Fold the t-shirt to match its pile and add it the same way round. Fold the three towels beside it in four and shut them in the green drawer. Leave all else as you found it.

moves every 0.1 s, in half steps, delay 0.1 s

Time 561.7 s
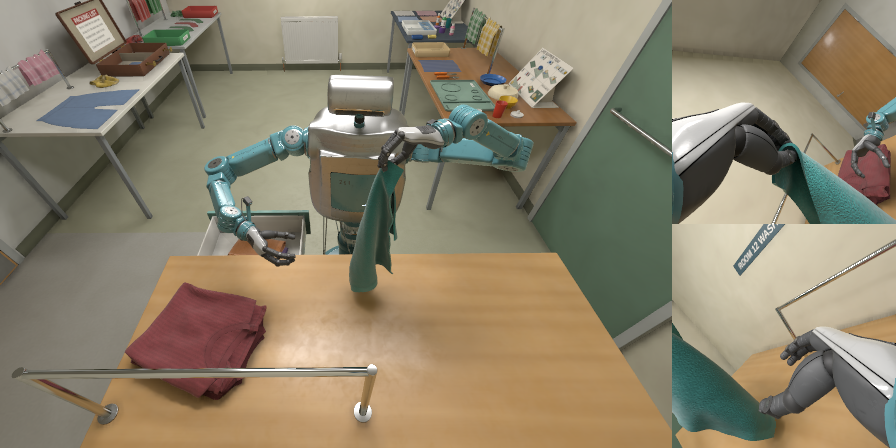C546 R464679396596525508509496401068t515505625i521588625m504588625e389674484 L529610403439575475570566527000t516460623i520445624m505447623e630630444

R506496499t500499500i500499500m500499500 L499500506500524498500
R506496497502500498500t500504500i500497500 L497500506502524498500
R506494497502500496500t500501500i500499500 L497500506502522496500
R506494497502502496500t500503500i500498500m500499500 L497500508500522496500
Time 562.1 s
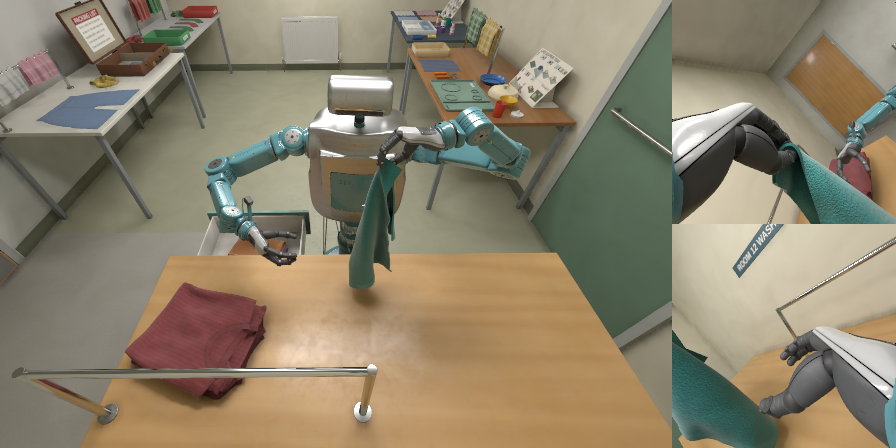C546 R465678396597524508509497400065t515507625i521586625m504588625e389674483 L528610404437576485574565516000t516460623i520445624m505447623e627633440

R506496497502502496500t500499500i500501500 L497500508500522498500
R508496497 L497502506502522498500
R506496497502500496500t500499500i500501500 L497502506502522498500
R506494499502502496500 L497500506500522498500
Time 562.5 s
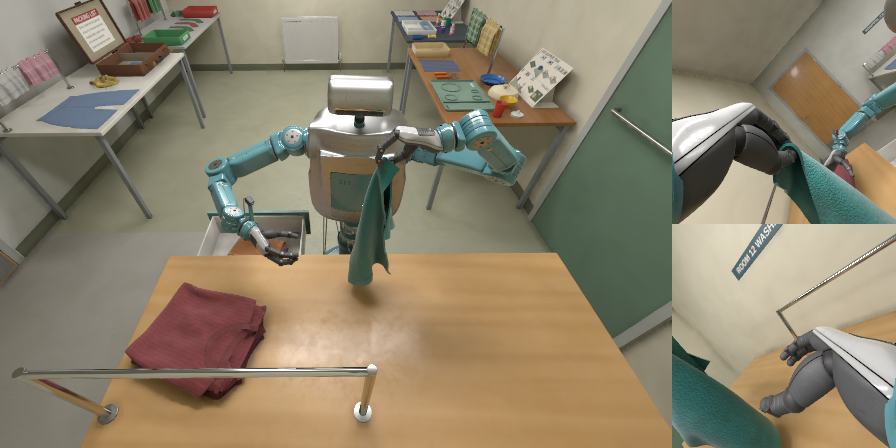C546 R467677395598520507508498400065t515507625i521587625m504587625e390675482 L527610406437577497577563502000t516460623i520445624m505447623e621635435

R506496499502502496500i500499500 L497500506500524498500e476500484
R506496497t500501500 L496500504502524496500
R506496497502500498500t500499500 L496500504502522496500
R506496497502502496500t500504500i500497500m500498500 L496502504500522498500
